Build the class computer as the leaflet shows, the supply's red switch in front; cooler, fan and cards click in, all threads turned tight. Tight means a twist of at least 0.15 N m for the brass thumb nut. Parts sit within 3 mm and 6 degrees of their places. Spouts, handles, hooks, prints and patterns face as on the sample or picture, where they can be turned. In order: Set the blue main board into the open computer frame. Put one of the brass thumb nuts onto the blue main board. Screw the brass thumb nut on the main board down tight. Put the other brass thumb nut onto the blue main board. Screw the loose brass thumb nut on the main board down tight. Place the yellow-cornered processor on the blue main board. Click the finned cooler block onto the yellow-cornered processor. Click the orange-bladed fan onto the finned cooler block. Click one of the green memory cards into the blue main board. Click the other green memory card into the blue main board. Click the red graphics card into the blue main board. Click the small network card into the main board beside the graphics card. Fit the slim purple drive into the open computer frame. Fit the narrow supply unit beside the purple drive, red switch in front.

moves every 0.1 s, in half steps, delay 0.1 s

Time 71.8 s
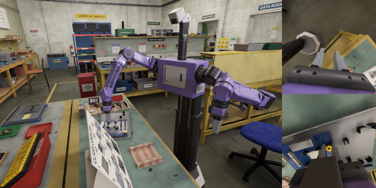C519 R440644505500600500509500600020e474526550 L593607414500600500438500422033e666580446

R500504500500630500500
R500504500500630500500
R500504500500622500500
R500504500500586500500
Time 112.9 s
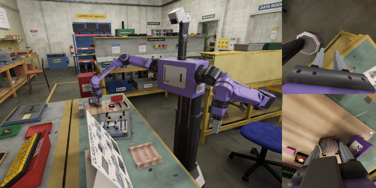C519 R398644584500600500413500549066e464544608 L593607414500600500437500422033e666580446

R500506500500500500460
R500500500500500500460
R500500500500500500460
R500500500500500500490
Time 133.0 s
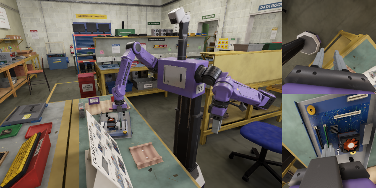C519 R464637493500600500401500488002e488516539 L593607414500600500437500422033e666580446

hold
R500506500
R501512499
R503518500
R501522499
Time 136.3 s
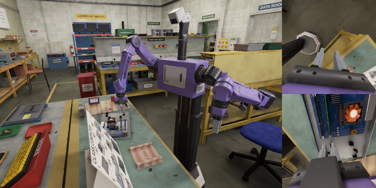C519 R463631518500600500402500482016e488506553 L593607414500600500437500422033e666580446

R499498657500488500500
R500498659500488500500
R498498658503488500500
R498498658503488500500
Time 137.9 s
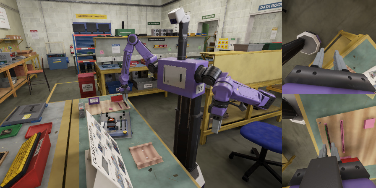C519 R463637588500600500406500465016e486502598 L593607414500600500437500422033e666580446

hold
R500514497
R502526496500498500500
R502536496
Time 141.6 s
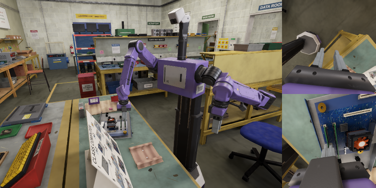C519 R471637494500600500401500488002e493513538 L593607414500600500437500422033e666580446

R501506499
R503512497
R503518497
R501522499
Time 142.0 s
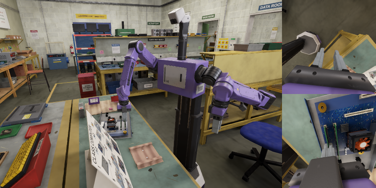C519 R471638494500600500401500488002e493514537 L593607414500600500438500422033e666580446

R500526500
R500528500
R501528501
R500528500
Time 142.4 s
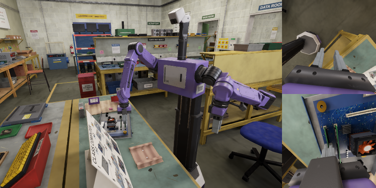C519 R471642494500600500401500488002e492517535 L593607414500600500437500422033e666580446

R500530500
R500528500
R500522500
R500512500
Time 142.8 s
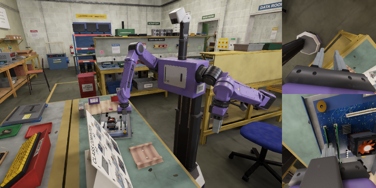C519 R471642494500600500401500488002e492517535 L594607415499600500437500422033e666580446

R500504500
R500496500
hold
R500494500
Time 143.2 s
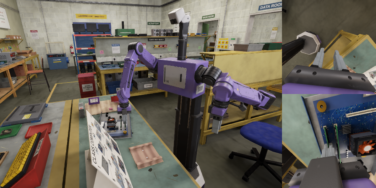C519 R471642494500600500401500488002e492517535 L593607414500600500438500422033e666580446

hold
hold
R500494500500500500514
hold
hold
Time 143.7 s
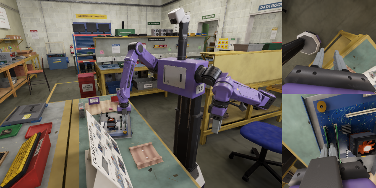C519 R471641494500600500401500488016e492517535 L593607414500600500438500422033e666580446

hold
R501494501
R501482501
R500464506500502500500
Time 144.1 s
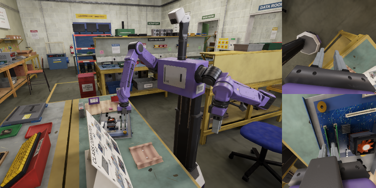C519 R471640494500600500401500488016e492516536 L593607414500600500438500422033e666580446

R498448513500506500500
R492450536500512500500
R482464567500522500500
R472478603500532500511
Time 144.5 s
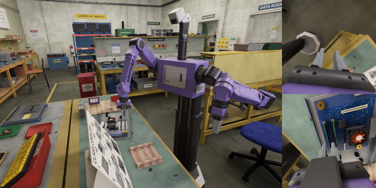C519 R471632498500600500400500493016e494510540 L593607414500600500438500422033e666580446

R465484628500542500500
R463486644500546500500
R463486650501548499500
R464486651501548499500
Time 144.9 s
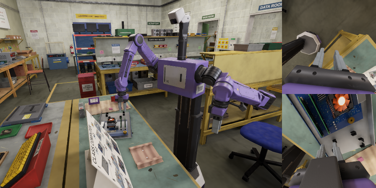C519 R464629521500600499402500519027e493503552 L593607414500600500437500422033e666580446

R463484650501548499500
R461484651501548501500
R461484651501550501500
R461486651503550500500
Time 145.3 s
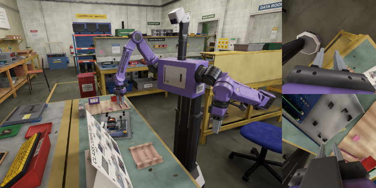C519 R457626548500600499412500547027e491498567 L593607414500600500437500422033e666580446

R461486651501550499500
R461484651503548500500
R460484652503548500500
R460484652503548500500
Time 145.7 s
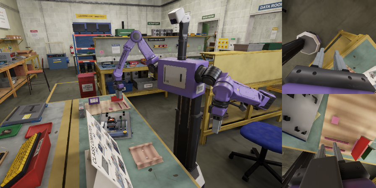C519 R450623575500600499431501572027e491496583 L593607414500600500438500422033e666580446

R461484651503548500500e499506547
R464486640503544500500e493508522
R468486623503538500500e486510502
R474498591503530500500e478514493
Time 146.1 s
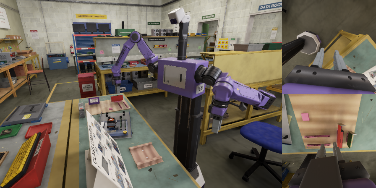C519 R444621600500600499454501589027e491497592 L593607414500600500438500422033e666580446

R481516557501518501500e471520494
R491532529501510501500e470522500
R496536514
R498530504
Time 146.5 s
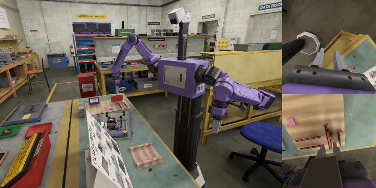C519 R441624610500600499465501593027e487500592 L593607414500600500437500422033e666580446

hold
hold
hold
R500510497
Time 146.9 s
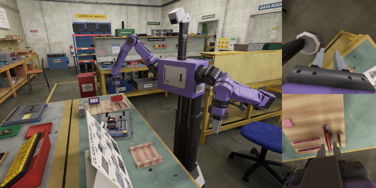C519 R441627611500600500465500594027e484502593 L593607414500600500438500422033e666580446

R499520496500498500500
R499538496
R499548499
R500546500
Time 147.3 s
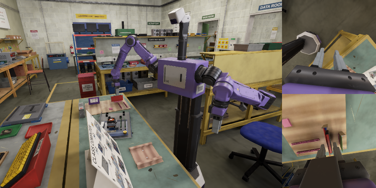C519 R441631610500600500464500593027e482504594 L593607414500600500437500422033e666580446

R500534500
R500518500
R501506499500500500473
R500500500
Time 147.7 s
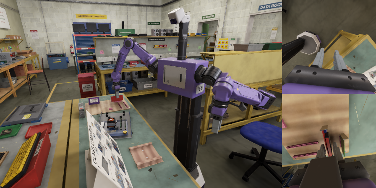C519 R441637610500600500464500593027e478508595 L593607414500600500438500422033e666580446

hold
hold
R500498500
R500486500
R499468499
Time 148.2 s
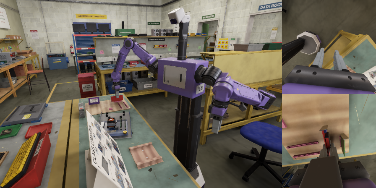C519 R441637610500600500464500593012e478509595 L593607414500600500438500422033e666580446

R500438492
R501416477
R504420442500502500500
R506440405500506500500
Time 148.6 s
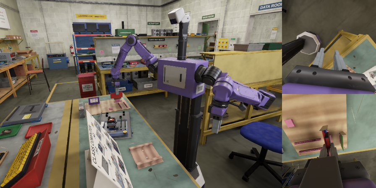C519 R441626607500600500464500593012e484502592 L593607414500600500437500422033e666580446

R507466370500508500500
R505482350499508499500
R507492340499508499500
R508496339499508499500
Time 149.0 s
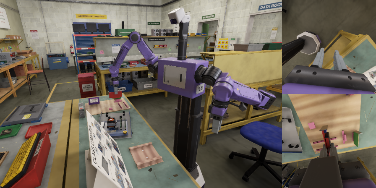C519 R442619584500600500469499595012e490497578 L593607414500600500438500422033e666580446

R510496338499508499500
R508496336499508499500
R507494335497508500500
R507494335497508500500
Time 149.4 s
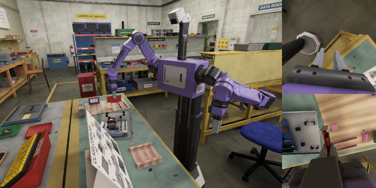C519 R443618555500600501474499596012e495497560 L593607414500600500437500422033e666580446

R508496336497508500500e533528414
R508496336499508501500e531534415
R507496335499508501500e524536428
R507494335497508500500e507536448
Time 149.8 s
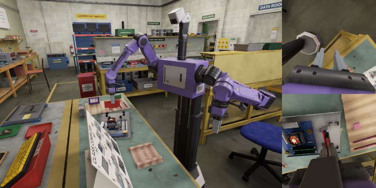C519 R445617526500600501479499598012e501502544 L593607414500600500437500422033e666580446

R507494335497508500500e492538461
R506494336497508500500e480544466
R505494339497510500500e471552467
R507496346497510500500e468560467
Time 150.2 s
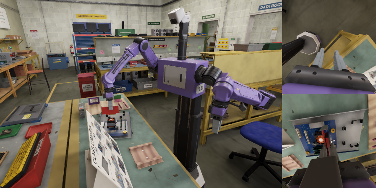C519 R447616496500600501483499599012e501509536 L593607414500600500438500422033e666580446

R504504370499508501500e468562470
R501520400
R497546440
R499570472497502500500
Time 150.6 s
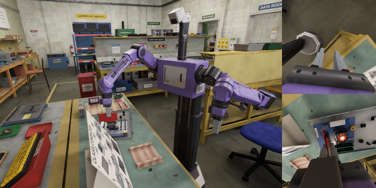C519 R448618474500600501488499599012e496520529 L593607414500600500437500422033e666580446

R498570491
R497554500
R497528500
hold
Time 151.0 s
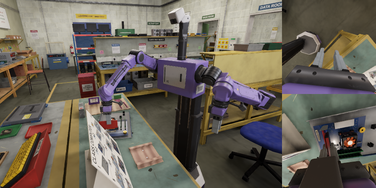C519 R448630472500600500489500599012e494529526 L593607414500600500437500422033e666580446

hold
hold
R501506501
R503512500501500501500
R504520502e493508501
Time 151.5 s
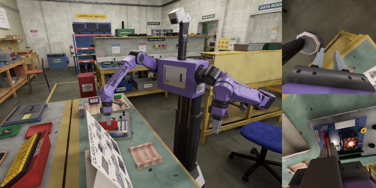C519 R448631472500600500489500599012e493530526 L593607414500600500438500422033e666580446

R501522501e489512502
R500530500e490518501
R499538501e492524497
R499542501
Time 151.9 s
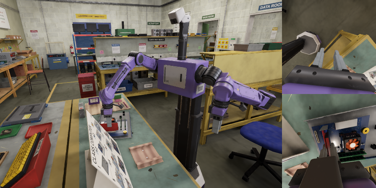C519 R448634472500600500488500599012e492532526 L593607414500600500437500422033e666580446

R499550501
R499552501
R492508497501500499500
hold
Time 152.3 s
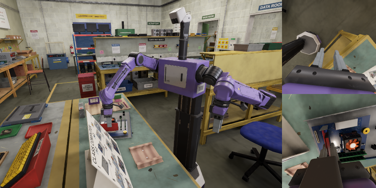C519 R448634472500600500488500599012e491534526 L594607415499600500437499422033e666580446

hold
R494508497
hold
hold
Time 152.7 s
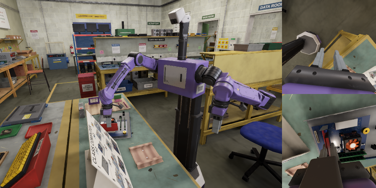C519 R448634472500600500489500599012e491533526 L593607414500600500438500422033e666580446

R499506499
R500504500
R500502500
R501500501
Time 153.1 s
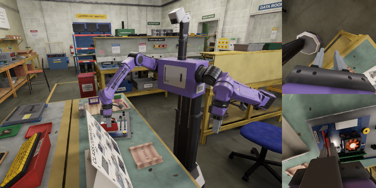C519 R448634472500600500489500599012e491533526 L593607414500600500437500422033e666580446

R501498501
R503494503500498500500
hold
L501500501
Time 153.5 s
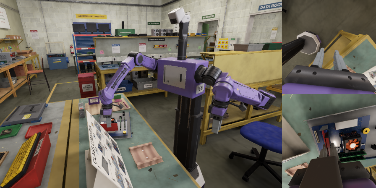C519 R448634472500600500489500599012e492532526 L593607414500600500438500422033e666580446

hold
hold
R503494503500498500515
hold
hold
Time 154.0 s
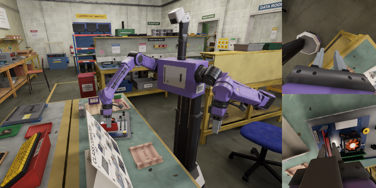C519 R448634472500600500489500599027e492532526 L593607414500600500437500422033e666580446

hold
R500496500
R499484499
R500466500
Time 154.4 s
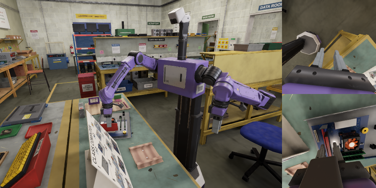C519 R448633472500600500488500599027e492531526 L593607414500600500437500422033e666580446

R501444504
R501434516501498499500
R498448542
R495472575501496499488
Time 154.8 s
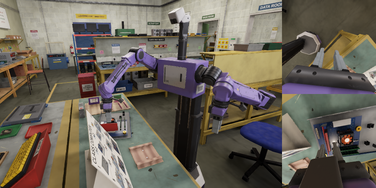C519 R448623473500600500487500599027e493525528 L593607414500600500437500422033e666580446

R491490613500494500500
R491498640499494499500
R492500655499494499500
R493502660500494500500
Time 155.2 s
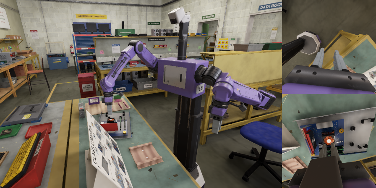C519 R447621494500600500484500599015e493514537 L593607414500600500437500422033e666580446

R493502660503492500500
R492502658503492500500
R490502660501492499500
R489502661501492499500
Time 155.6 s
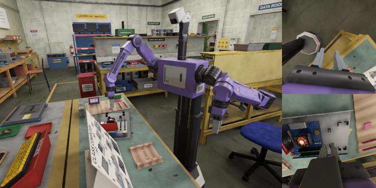C519 R445621523500600500480500598015e490504553 L593607414500600500437500422033e666580446

R490502662501492499500
R492502661501494499500
R492502661501494501500
R490502662501492501500
